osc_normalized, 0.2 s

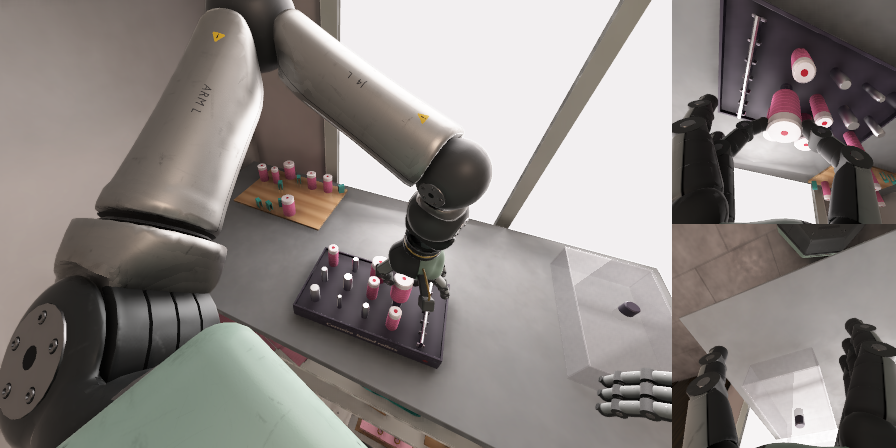R 453 -253 149, 0 0 -100, 0 100 0, 126, tips 0 -75 145, 23 74 147, 0 74 147, -23 74 147. L 445 147 131, 18 11 -98, -58 82 -1, 33, tips 0 27 144, 23 -78 145, 0 -23 146, -23 -78 145. Base. Head 40 44. Camera 117 53 590, 55 47 -69, 65 -76 0

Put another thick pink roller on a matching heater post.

[0.000, 0.000, 0.000, 0.000, 0.000, 0.000, -1.00, 0.000, 0.000, 0.000, 0.000, 0.000, 0.000, 0.000, 0.000, 0.000, 0.000, 0.000, 0.000, 0.000, 0.004, -0.100, 0.000, 0.000, 0.000, 0.71, 0.000, 0.000, 0.000, 0.000, 0.000, 0.000, 0.000, 0.000, 0.000, 0.000, 0.000, 0.000, 0.000, 0.000, 0.000, 0.000, 0.000]
